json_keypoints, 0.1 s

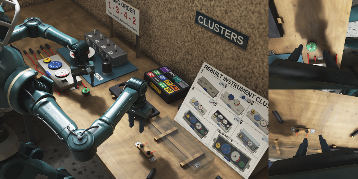R 313 -511 109, 2 1 -100, -10 100 1, 38. L 398 -94 67, -1 0 -100, -84 55 1, 69. Base. Camera -430 -1146 1049, 60 52 -61, 66 -75 0
{"right": {"points": [311.0, -513.0, 228.6, 315.8, -540.3, 108.3, 310.0, -482.2, 109.0]}, "left": {"points": [399.4, -93.6, 187.2, 361.2, -69.2, 67.5, 435.6, -118.0, 67.0]}, "base": [0.0, 0.0, 0.000]}

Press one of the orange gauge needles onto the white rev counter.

{"right": {"points": [305.8, -543.6, 203.1, 311.2, -569.8, 82.8, 302.2, -515.2, 83.3]}, "left": {"points": [399.6, -93.1, 187.5, 361.3, -68.7, 67.8, 435.8, -117.6, 67.2]}, "base": [0.0, 0.2, 0.000]}
